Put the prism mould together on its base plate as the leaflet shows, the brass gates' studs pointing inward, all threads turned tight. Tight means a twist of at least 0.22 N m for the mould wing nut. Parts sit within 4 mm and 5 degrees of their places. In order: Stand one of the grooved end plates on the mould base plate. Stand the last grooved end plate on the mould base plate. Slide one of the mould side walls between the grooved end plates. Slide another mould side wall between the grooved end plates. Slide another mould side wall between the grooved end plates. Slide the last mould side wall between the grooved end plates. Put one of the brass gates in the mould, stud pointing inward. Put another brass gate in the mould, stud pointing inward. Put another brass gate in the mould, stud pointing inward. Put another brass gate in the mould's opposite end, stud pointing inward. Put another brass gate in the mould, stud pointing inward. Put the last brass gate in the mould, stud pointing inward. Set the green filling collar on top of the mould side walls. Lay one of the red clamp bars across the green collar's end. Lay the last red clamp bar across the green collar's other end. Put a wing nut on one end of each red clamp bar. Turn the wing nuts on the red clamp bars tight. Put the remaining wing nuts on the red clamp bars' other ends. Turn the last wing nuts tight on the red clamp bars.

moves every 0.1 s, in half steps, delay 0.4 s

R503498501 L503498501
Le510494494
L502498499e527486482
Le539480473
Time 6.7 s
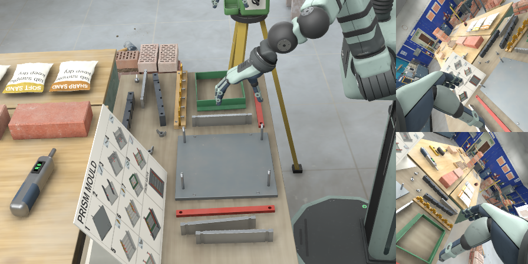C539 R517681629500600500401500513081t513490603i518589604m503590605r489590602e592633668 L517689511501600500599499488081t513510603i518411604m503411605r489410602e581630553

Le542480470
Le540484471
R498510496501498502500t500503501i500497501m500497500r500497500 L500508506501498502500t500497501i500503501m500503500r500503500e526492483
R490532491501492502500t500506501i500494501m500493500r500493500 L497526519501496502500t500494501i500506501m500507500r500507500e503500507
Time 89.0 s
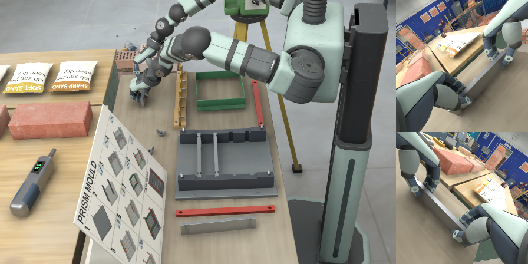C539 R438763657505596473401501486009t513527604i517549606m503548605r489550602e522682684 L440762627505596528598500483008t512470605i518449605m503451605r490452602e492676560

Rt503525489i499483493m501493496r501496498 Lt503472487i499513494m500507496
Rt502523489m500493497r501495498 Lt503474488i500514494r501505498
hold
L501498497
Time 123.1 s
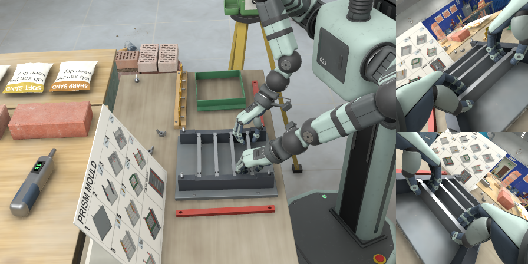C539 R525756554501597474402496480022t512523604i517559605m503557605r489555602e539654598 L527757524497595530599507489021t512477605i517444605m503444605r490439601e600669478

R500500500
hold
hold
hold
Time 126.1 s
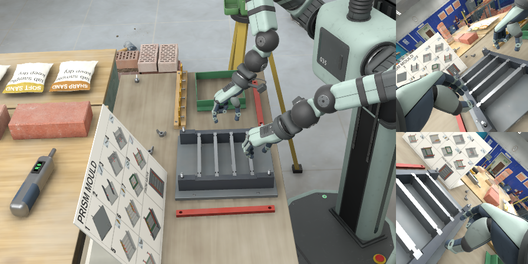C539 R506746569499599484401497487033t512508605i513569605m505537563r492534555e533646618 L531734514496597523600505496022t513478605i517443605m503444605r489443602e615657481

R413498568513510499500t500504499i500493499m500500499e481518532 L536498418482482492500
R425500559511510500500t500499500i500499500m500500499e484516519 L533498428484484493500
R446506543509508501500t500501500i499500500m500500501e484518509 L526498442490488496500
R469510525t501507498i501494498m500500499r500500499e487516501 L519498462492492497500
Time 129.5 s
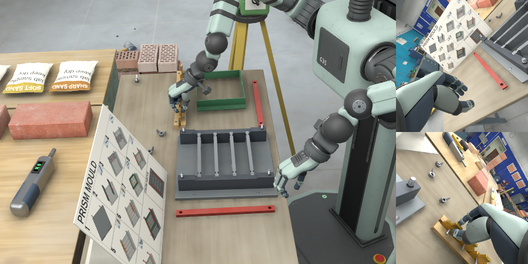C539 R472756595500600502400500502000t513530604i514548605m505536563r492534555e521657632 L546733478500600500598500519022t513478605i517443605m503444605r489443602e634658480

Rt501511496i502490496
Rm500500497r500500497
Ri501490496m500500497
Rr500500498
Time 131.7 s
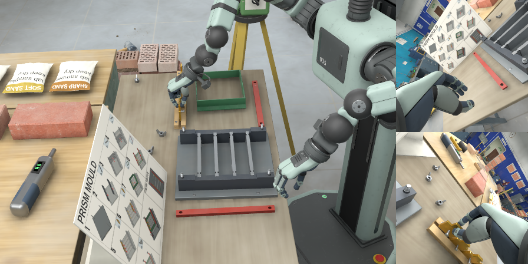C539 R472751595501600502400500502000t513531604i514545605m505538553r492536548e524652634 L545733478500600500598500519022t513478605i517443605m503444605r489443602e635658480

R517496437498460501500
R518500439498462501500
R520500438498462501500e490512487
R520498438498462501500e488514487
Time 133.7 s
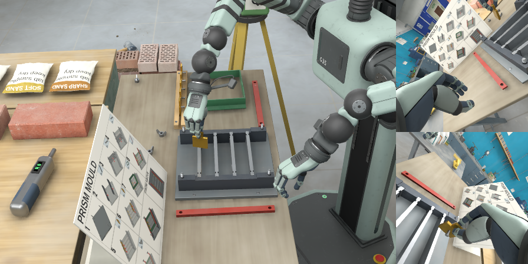C539 R489733532498600497469497405000t512532604i514545605m505538553r492536548e526657615 L545733478500600500598500519022t513478605i517443605m503444605r489443602e634658480

R503524497498496501500
hold
hold
hold
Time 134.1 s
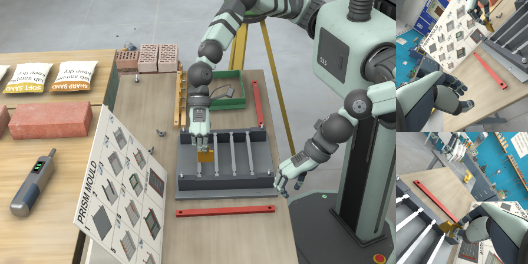C539 R492737520499600496493496400000t512532604i514545605m505538553r492536548e525666606 L546733478500600500598500519022t513478605i517443605m503444605r489443602e634658480

R503504501502502499500
R503512501503504497500
R504516500
R503514501501502497500t503510497r500501499
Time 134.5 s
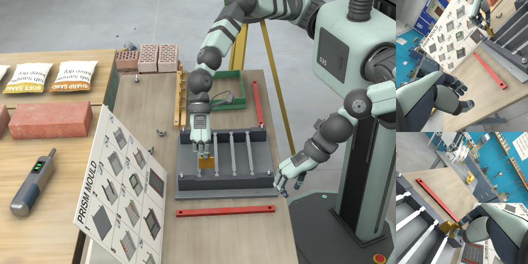C539 R492741520499600495495495400000t512532604i514545605m505538553r492536548e524668605 L545733478500600500598500519022t513478605i517443605m503444605r489443602e635658480

R503506501501502497500
hold
hold
R502498504
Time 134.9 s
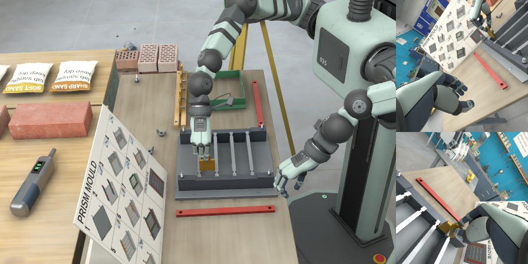C539 R492743519500600497493497400000t512532604i514545605m505538553r492536548e524669604 L545733478500600500598500519022t513478605i517443605m503444605r489443602e634658480

hold
R502498504501496502500
R502498504500492504500
R502502504499492503500
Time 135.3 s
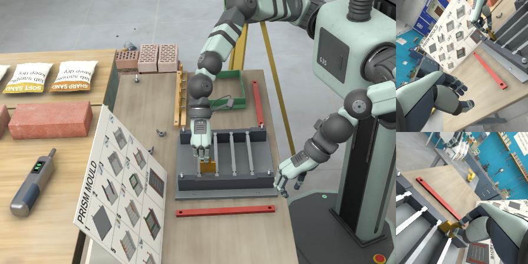C539 R492744519502600497492498400000t513532604i514545605m505538553r492536547e524670603 L546733478500600500598500519022t513478605i517443605m503444605r489443602e634658480

R502504504
R502506504
R502506504t501510496
R503504503
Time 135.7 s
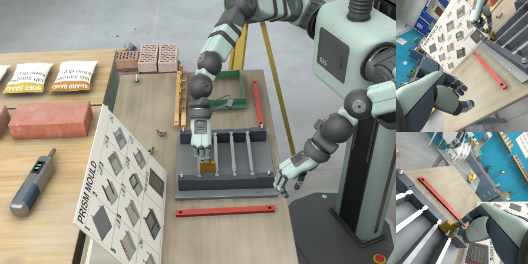C539 R492744519500600498496498400000t513532604i514545605m505538553r492537547e524670603 L545733478500600500598500519022t513478605i517443605m503444605r489443602e634658480

hold
hold
hold
R501510502502500499500
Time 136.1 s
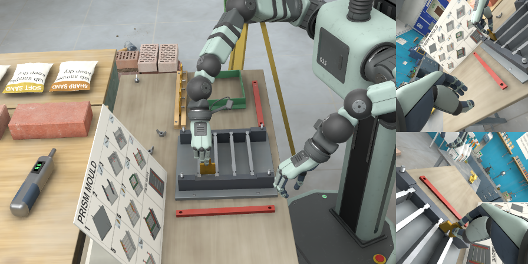C539 R492746519500600497496497400000t513532604i514545605m505538553r492537547e524672603 L545733478500600500598500519022t513478605i517443605m503444605r489443602e634658480

R501522502503500501500
R503532501
R501534502
R502526504500500500500
R502516504
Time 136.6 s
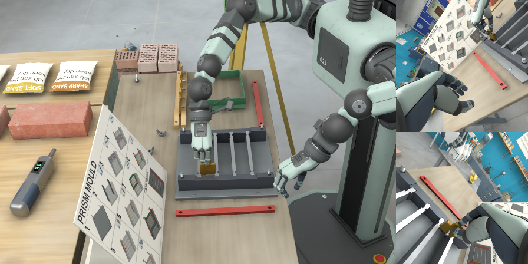C539 R492747519500600498496498400000t513532604i514545605m505538553r492537547e524672603 L546733478500600500598500519022t513478605i517443605m503444605r489443602e634658480

R502506504
hold
hold
hold
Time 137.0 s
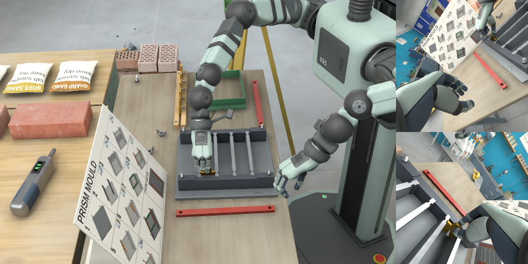C539 R492754519500600499497499400000t513532604i514545605m505538553r492537547e523676601 L545733478500600500598500519022t513478605i517443605m503444605r489443602e634658480

R502500504t501505498i501495498
Rt500501500i500501500
Rt500499500
Ri500501500
Rt500499500i500501500
Rt500499500i499502500
Rt500498500i499503500
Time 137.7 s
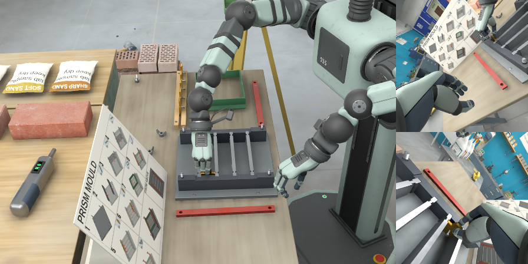C539 R492755519500600499497499400000t513531604i514546605m505538553r492537547e523677601 L546733478500600500598500519022t513478605i517443605m503444605r489443602e634658480

hold
R501488502t500497500i499505501
R501464502t500495500i499511501m500499503r500499503
R498446516500506500500r500498505
R492444540500518500500i500505500m500499506r500498506e497450540
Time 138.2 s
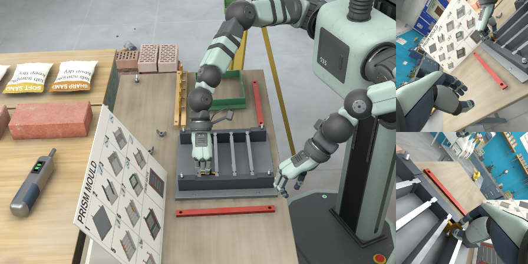C539 R492755519500600499497499400000t513529604i514547604m505538553r492537547e523677601 L546733478500600500598500519022t513478605i517443605m503444605r489443602e634658480

R489458563500530500500t500498501i499500500r500499505e492448555
R485478575500536500500i500499500r500499504
R482492578500538500500m500501503
R482498578501538502500m500500502
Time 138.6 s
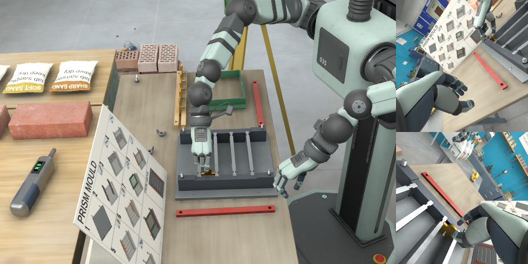C539 R492749520500600499495499400009t513525604i513555605m505537555r492535549e524673602 L545733478500600500598500519022t513478605i517443605m503444605r489443602e634658480

R482500578503538501500m500500502
R482500578502538499500
R482498578500538500500m500500501
R483498580500538500500
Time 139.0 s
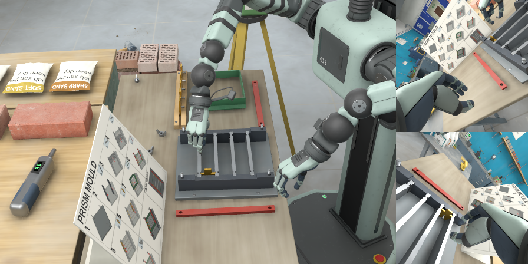C539 R490744532500600499474499403011t512523605i513556605m505536559r492534554e522662615 L546733478500600500598500519022t513478605i517443605m503444605r489443602e634658480

R482500578502538499500
R482500578502538499500
R482498578503538501500
R484498578501538502500e504492535
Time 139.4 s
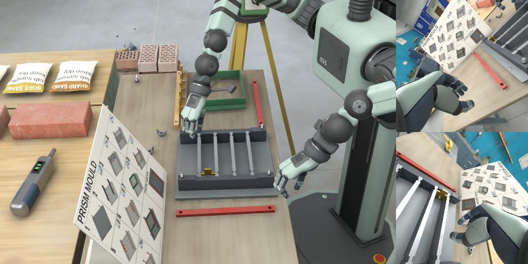C539 R485744550499600499445499416011t512523605i513556605m506536562r492534555e523656625 L546733478500600500598500519022t513478605i517443605m503444605r489443602e634658480

R484498578500538500500
R483500580500538500500
R482498578502538499500
R482498578502538499500
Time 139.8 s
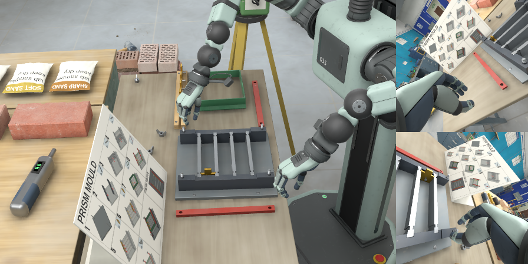C539 R482744567499600500424500435011t512523605i513556605m506536562r492534555e524652633 L545733478500600500598500519022t513478605i517443605m503444605r489443602e634658480

R482498578502538499500
R484500578501538502500
R484500578501538502500
R483500576502536499500
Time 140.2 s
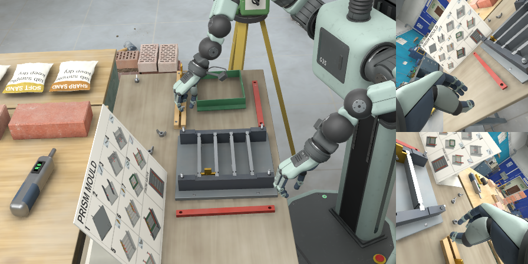C539 R478744583500600501409500459011t512523605i513556605m506536562r492534555e525650641 L545733478500600500598500519022t513478605i517443605m503444605r489443602e635658480

R486508562502530499500
R491522542500522500500
R496526523
R499514509500504500500
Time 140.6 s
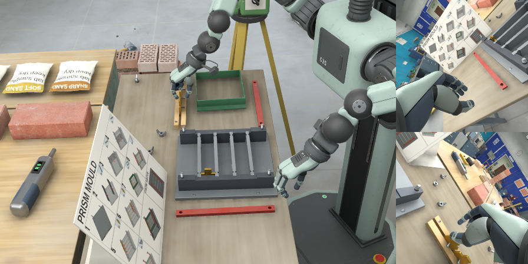C539 R475744597499600501402500482011t512523605i513556605m506536562r492534555e527649646 L545733478500600500598500519022t513478605i517443605m503444605r489443602e635658480

hold
R503498501
hold
R503508501
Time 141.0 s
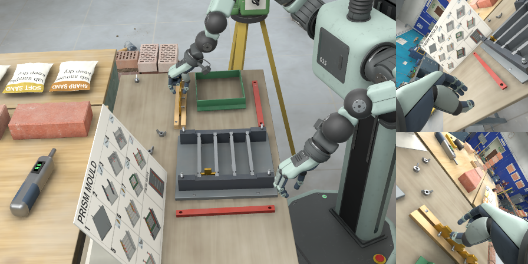C539 R472747609500600502400500502011t512523605i513556605m506536562r492534555e525651647 L545733478500600500598500519022t513478605i517443605m503444605r489443602e634658480

R502526499
R502536499500498500500
R500536500
R501526502
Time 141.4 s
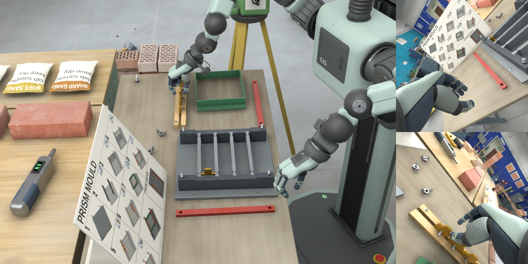C539 R472748609500600502400500503011t512523605i513556605m506536562r492534555e525651647 L546733478500600500598500519022t513478605i517443605m503444605r489443602e635658480

R503512501
hold
hold
Rt500505500i500497500
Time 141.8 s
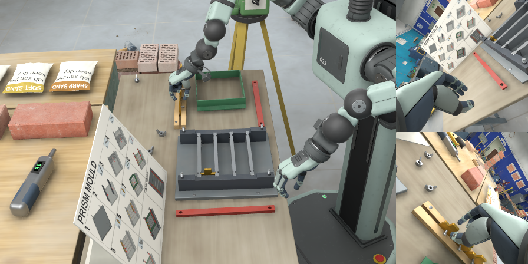C539 R472754608500600502400500502011t512523605i513556605m506536562r492534555e522654645 L545733478500600500598500519022t513478605i517443605m503444605r489443602e634658480

Rt500506500i500495500
Rt500506500i500495500
Rt500506500i500495500
Rt500506500i501495500
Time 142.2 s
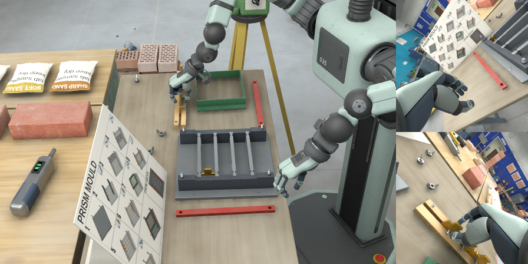C539 R472756608500600502400500502011t512523605i513556605m506536562r492534555e522655644 L546733478500600500598500519022t513478605i517443605m503444605r489443602e635658480

Rt500506500i501495500
Rt500506500i501494500
Rt500504499i500497499
Rt501508497i501493497m500500499r500500499
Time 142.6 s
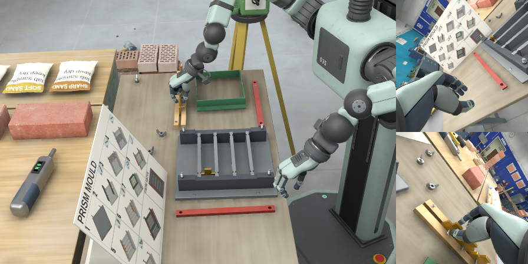C539 R472756608500600502400500502002t513529605i513551605m506536562r492534555e522655644 L545733478500600500598500519022t513478605i517443605m503444605r489443602e635658480

Rt501512495i502489495m500500497r500500497
Rt501512495i502488495
Rt501512495i502487495m500500497
Rm500500497r500500498
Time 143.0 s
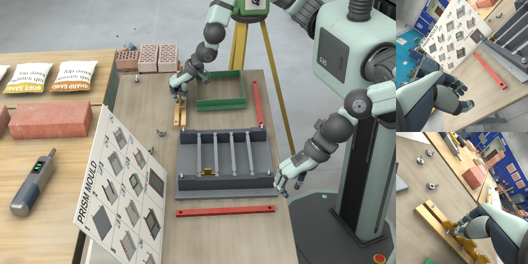C539 R472756608500600502400500502000t512533606i513548606m506536562r492534555e522655644 L546733478500600500598500519022t513478605i517443605m503444605r489443602e635658480

Ri502488496r500500498
Rm500500497r500500498
R501490502e499500507
R501472502m500500497r500501498
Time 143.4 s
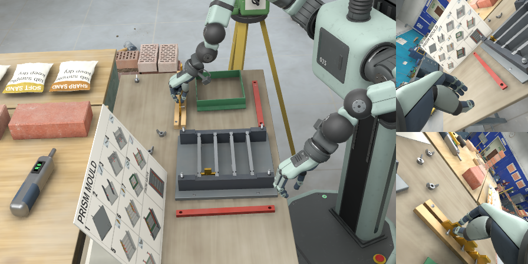C539 R472756608500600502400500502000t513534605i513547605m506537559r492534552e522655644 L545733478500600500598500519022t513478605i517443605m503444605r489443602e635658480

R502448504
R503420503
R508412488500494500500m500501498r500501498
R517424467500482500500
R523450445501472502500
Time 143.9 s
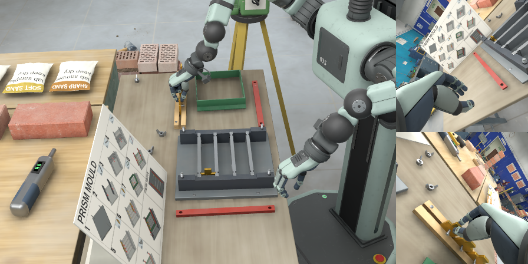C539 R472754608500600502400500502000t512534604i513547606m506537555r492534550e522655646 L545733478500600500598500519022t513478605i517443605m503444605r489443602e634658480

R526476431501466502500
R528494426500464500500
R530498425498462501500
R532498424498462501500
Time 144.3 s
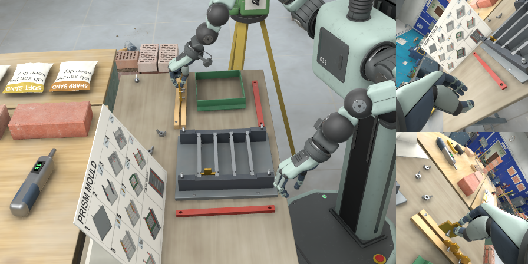C539 R474738605500600502400500496000t512534604i513548606m506538553r492535547e530646649 L546733478500600500598500519022t513478605i517443605m503444605r489443602e634658480

R532500424498460501500e491510478
R531498427498462501500e489512479
R531498427498462501500
R530498425498462501500
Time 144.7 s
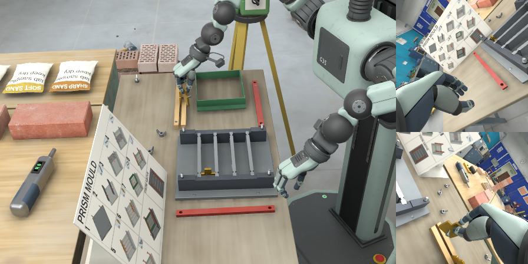C539 R478735592499600502404499474000t512534604i513548606m506538553r492535547e531644644 L545733478500600500598500519022t513478605i517443605m503444605r489443602e634658480

R531500427498462501500
R531498427498462501500
R531498427498462501500
R531498427498462501500
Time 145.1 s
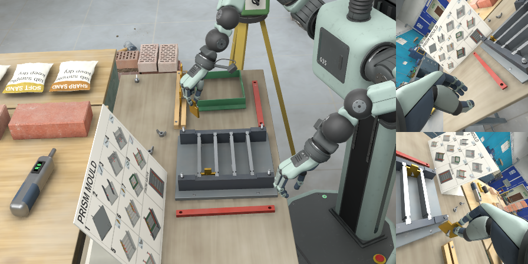C539 R485735573498600501417498445000t512534604i513548606m506538553r492535547e529646639 L545733478500600500598500519022t513478605i517443605m503444605r489443602e634658480

R531498427498462501500
R529498428496462502500
R529498428497462499500
R529498428497464499500
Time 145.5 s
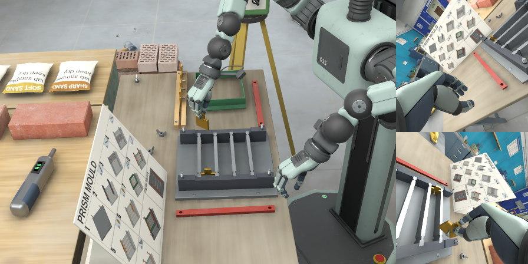C539 R491735557497600499436498424000t512534604i513548606m506538553r492535547e528648631 L546733478500600500598500519022t513478605i517443605m503444605r489443602e634658480

R531498427498464501500
R531500429498462501500t502512496i502487495r500501500
R530504430498462501500
R523514445497472499500
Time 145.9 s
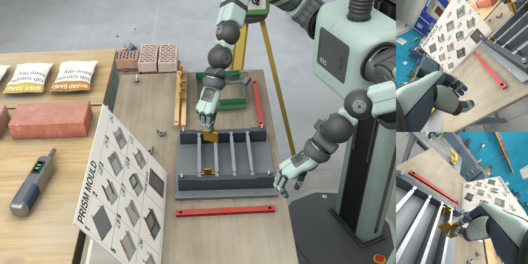C539 R497735540497600498460497409000t512534604i513548606m506538553r492535547e527651622 L546733478500600500598500519022t513478605i517443605m503444605r489443602e634658480

R515528468497484499500
R506528489498492501500
R503514501498498501500
hold
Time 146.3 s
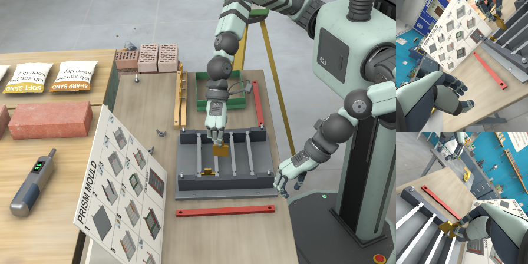C539 R502735526498600497482496402000t512534604i513547606m506538552r492536547e527657611 L546733478500600500598500519022t513478605i517443605m503444605r489443602e634658480

hold
hold
R501504502
R501510502499502498500
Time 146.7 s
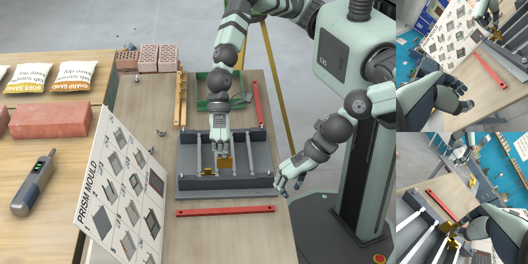C539 R505741519499600495494495400000t512534605i513547606m506538552r492536547e526662607 L545733478500600500598500519022t513478605i517443605m503444605r489443602e634658480

R503512501498502496500
R503510501497502497500
R503506501497502499500
hold
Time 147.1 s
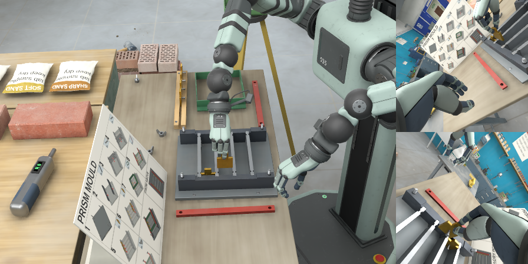C539 R505741520499600495494495400000t512534605i513547606m506538552r492536547e526662607 L546733478500600500598500519022t513478605i517443605m503444605r489443602e634658480

hold
R502502504
R502506504t503512496
R502510504e493514499
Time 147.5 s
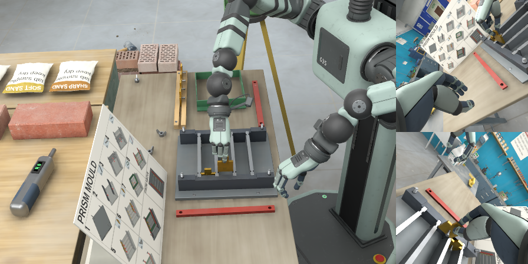C539 R505744519500600494492494401000t512534605i513547606m506538552r492536547e525664607 L545733478500600500598500519022t513478605i517443605m503444605r489443602e634658480

R501508502
hold
R503500503500500500500
R503498503
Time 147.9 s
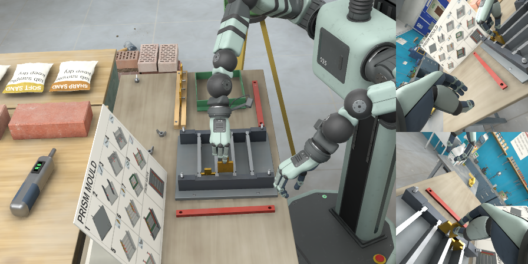C539 R505745519500600494492494401000t512534605i513547606m506538552r492536547e525665607 L546733478500600500598500519022t513478605i517443605m503444605r489443602e634658480

hold
R501498502
R502510504500498500500
R502522504500496500500
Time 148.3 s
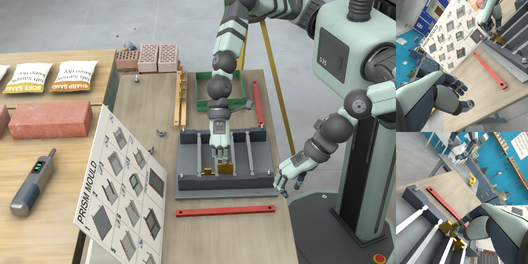C539 R505746519500600494492494401000t513534605i513547606m506538552r492536547e524666607 L545733478500600500598500519022t513478605i517443605m503444605r489443602e634658480

R502530504
R501532502
R502526504
R502516504
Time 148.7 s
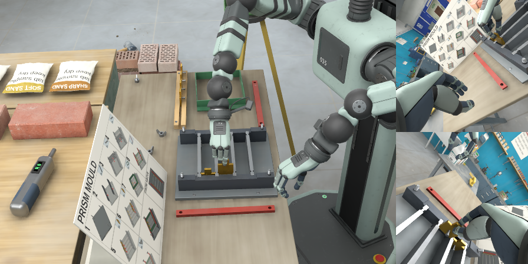C539 R505746519500600494492494401000t513534605i513547606m506538552r492536547e524667606 L546733478500600500598500519022t513478605i517443605m503444605r489443602e634658480

R502508504
hold
hold
hold
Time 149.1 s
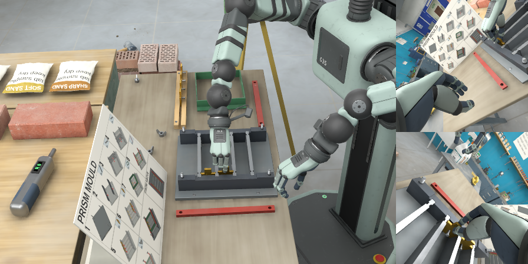C539 R505754519500600494493494400000t513534605i513547606m506538552r492536547e523671605 L545733478500600500598500519022t513478605i517443605m503444605r489443602e634658480

Rt501506498i501494498
Rt499500500i500500501
Rt500499500i500501500
hold
Rt501499500i500501499
Ri500502500
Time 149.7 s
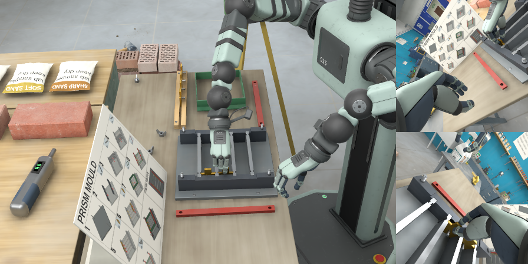C539 R505755519500600494493494400000t513534605i513547606m506538552r492536547e523671605 L546733478500600500598500519022t513478605i517443605m503444605r489443602e634658480

Rt500495500i499506500m500500501
Rt500494500i499507500m500500502r500499504
Rt500496500m500499506r500498505
Ri499507500m500499504r500498506
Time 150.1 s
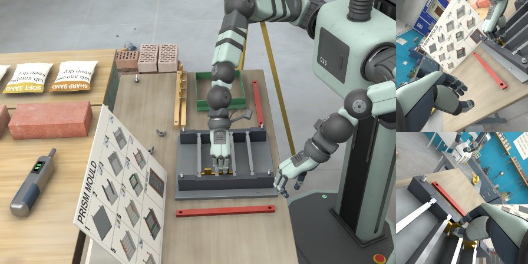C539 R505755519500600494493494400000t513532605i513548606m506538552r492536547e523671605 L546733478500600500598500519022t513478605i517443605m503444605r489443602e634658480

R500486500t500498499i499509500m500498504r500499504
R500464500t500496499i499511500m500499503r500500503
R496450517500506500500i499507501m500499503r500500502
R490448545502518499500i500499501
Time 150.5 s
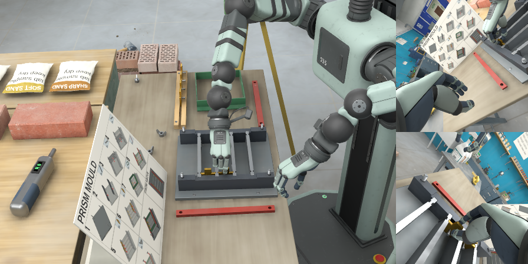C539 R505755519501600494493494400004t513527605i513550605m506538554r492536549e523671605 L546733478500600500598500519022t513478605i517443605m503444605r489443602e634658480

R479460571502528499500i500495500m499501503
R475480586500534500500i501495500m500501501
R472496589503536501500i500497500m500501501e493474561
R472498589503538501500m500501501
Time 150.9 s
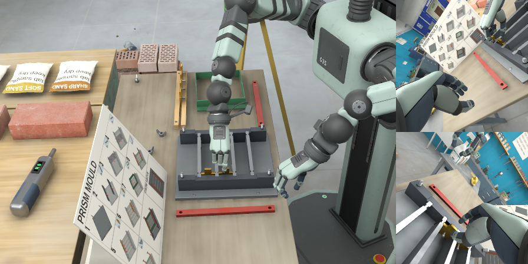C539 R505749520500600494492494400012t513524604i512561605m506536560r492534555e524667607 L545733478500600500598500519022t513478605i517443605m503444605r489443602e634658480

R472498589502538499500
R474498589502536499500
R472500591503536501500
R471498592503538501500
